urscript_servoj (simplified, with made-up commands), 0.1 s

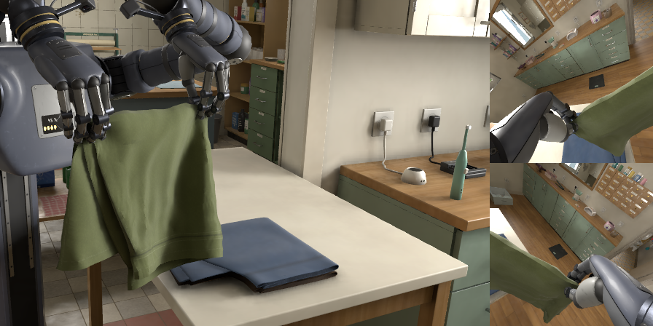R joints 94 59 -55 113 79 -98 57, 501 -251 320, 1 14 -99, 100 -8 0, 2, tips 15 40 123, 22 58 126, 4 58 125, -13 51 122, -27 54 109. L joints 108 16 -75 97 72 -100 77, 520 -17 322, 1 -2 -100, -100 1 -1, 0, tips 15 -43 124, 23 -56 127, 4 -59 124, -13 -51 122, -27 -52 110. Torso joints 611. Base. Camera 1091 -780 502, -50 82 -28, 84 54 5
right: servoj([1.6334, 1.0241, -0.9593, 1.9794, 1.3766, -1.7179, 0.9983])
right: rq_move(249)
right: set_thumb([0.015, 0.040, 0.123])
right: set_index([0.022, 0.058, 0.126])
right: set_middle([0.004, 0.058, 0.125])
right: set_ring([-0.013, 0.051, 0.122])
right: set_little([-0.027, 0.054, 0.109])
left: servoj([1.8918, 0.2748, -1.3075, 1.6845, 1.2641, -1.7468, 1.3424])
left: rq_move(255)
left: set_thumb([0.015, -0.043, 0.124])
left: set_index([0.023, -0.056, 0.127])
left: set_middle([0.004, -0.059, 0.124])
left: set_ring([-0.013, -0.051, 0.122])
left: set_little([-0.027, -0.052, 0.110])
set_torso([0.611])
set_base([0.000, 0.000, 0.0000])

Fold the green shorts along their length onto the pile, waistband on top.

right: servoj([1.6361, 1.0197, -0.9601, 1.9784, 1.3754, -1.7217, 1.0002])
right: rq_move(255)
right: set_thumb([0.017, 0.054, 0.118])
right: set_index([0.021, 0.048, 0.122])
right: set_middle([0.004, 0.053, 0.123])
left: servoj([1.8914, 0.2808, -1.3052, 1.6886, 1.2651, -1.7467, 1.3408])
left: set_thumb([0.017, -0.059, 0.117])
left: set_index([0.020, -0.041, 0.122])
set_base([0.000, 0.000, -0.0496])
